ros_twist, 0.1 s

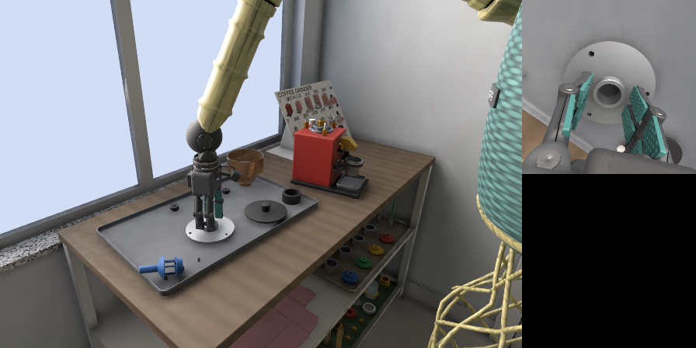R 757 -45 827, 0 -1 -100, 21 -98 1, 52. Base. Camera 301 628 1327, 38 -83 -42, -91 -42 1

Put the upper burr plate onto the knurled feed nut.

twist: {linear: {x: -0.001, y: -0.001, z: -0.021}, angular: {x: 0.00, y: 0.00, z: 0.00}}
gripper: {position: 0.052}
cmd_vel: {linear: {x: 0.000, y: 0.000}, angular: {z: 0.00}}
